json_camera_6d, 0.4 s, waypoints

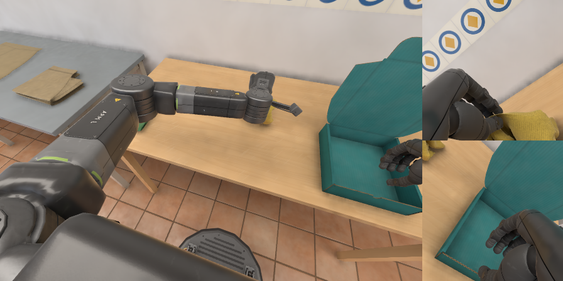R 419 77 387, 2 60 80, 32 -76 56, 26, tips 15 26 124, 21 68 125, 4 67 126, -13 67 122, -28 70 109. L 197 -182 615, 20 2 98, -25 97 3, 0, tips 14 -39 125, 20 -54 126, 4 -51 126, -13 -47 122, -28 -49 109. Base. Head 18 51. Camera 566, -2 -60 -80
{"right": {"position": [0.419, 0.077, 0.387], "rotation": [-0.949, -0.242, 0.203, 0.315, -0.763, 0.564], "gripper": 0.026, "thumb": [0.015, 0.026, 0.124], "index": [0.021, 0.068, 0.125], "middle": [0.004, 0.067, 0.126], "ring": [-0.013, 0.067, 0.122], "little": [-0.028, 0.070, 0.109]}, "left": {"position": [0.197, -0.182, 0.615], "rotation": [0.947, 0.250, -0.200, -0.249, 0.968, 0.032], "gripper": 0.000, "thumb": [0.014, -0.039, 0.125], "index": [0.020, -0.054, 0.126], "middle": [0.004, -0.051, 0.126], "ring": [-0.013, -0.047, 0.122], "little": [-0.028, -0.049, 0.109]}, "base": [0.000, 0.000, 0.000], "head": [0.322, 0.888]}

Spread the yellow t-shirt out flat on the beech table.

{"right": {"position": [0.419, 0.077, 0.387], "rotation": [-0.949, -0.242, 0.203, 0.315, -0.764, 0.563], "gripper": 0.026, "thumb": [0.015, 0.026, 0.124], "index": [0.021, 0.068, 0.125], "middle": [0.004, 0.068, 0.126], "ring": [-0.013, 0.067, 0.122], "little": [-0.028, 0.069, 0.109]}, "left": {"position": [0.191, -0.159, 0.615], "rotation": [0.950, 0.247, -0.191, -0.250, 0.968, 0.008], "gripper": 0.000, "thumb": [0.019, -0.073, 0.108], "index": [0.019, -0.033, 0.117], "middle": [0.005, -0.041, 0.120], "ring": [-0.013, -0.047, 0.122], "little": [-0.028, -0.049, 0.109]}, "base": [0.000, 0.000, 0.000], "head": [0.322, 0.888]}
